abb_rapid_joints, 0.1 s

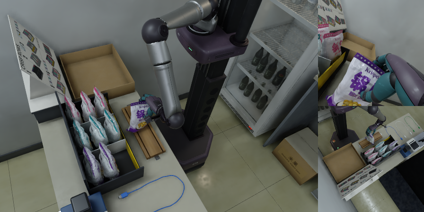R joints -25 85 35 81 105 -100 13, 418 173 965, 25 -42 -87, -7 -91 41, 63, tips 15 8 125, 21 86 126, 4 86 125, -12 86 121, -27 87 109. Torso joints 930. Base. Camera 724 840 1896, -32 -55 -77, -91 42 8
MoveAbsJ [-25.2,85.2,35.0,81.5,104.6,-100.4,13.4], vmax, fine, tool0;
g_MoveTo 63.0;
Set_thumb [15.1,7.9,124.7];
Set_index [20.7,85.9,125.6];
Set_middle [4.4,85.9,125.3];
Set_ring [-12.2,86.2,121.4];
Set_little [-27.3,87.3,109.4];
Set_torso [930.2];
Set_base [0.0,0.0,0.0];

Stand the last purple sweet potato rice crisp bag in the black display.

MoveAbsJ [-25.3,85.8,34.7,80.9,104.4,-100.1,13.2], vmax, fine, tool0;
g_MoveTo 42.9;
Set_thumb [15.1,18.2,124.8];
Set_index [20.7,74.5,125.6];
Set_middle [4.4,73.5,125.3];
Set_ring [-12.2,73.8,121.5];
Set_little [-27.4,76.0,109.2];
Set_base [-0.1,0.1,0.0];
